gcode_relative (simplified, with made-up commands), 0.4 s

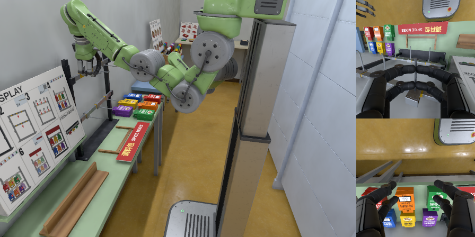R 329 -460 120, 17 0 -99, 0 100 0, 79, tips 18 -48 147, 18 47 147, -18 47 147, -18 -47 147. L 569 7 391, 3 -34 -94, 0 94 -34, 0, tips 18 7 130, 18 -7 130, -18 -7 131, -18 7 131. Base. Camera 97 903 698, 10 -88 -47, -99 -14 6

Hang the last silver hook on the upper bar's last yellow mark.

T1 G91 G1 X0.0 Y0.0 Z0.0 A0.0 B0.0 C0.0 S78.8
T2 G91 G1 X7.3 Y0.4 Z-2.1 A0.1 B-0.3 C0.0 S0.0
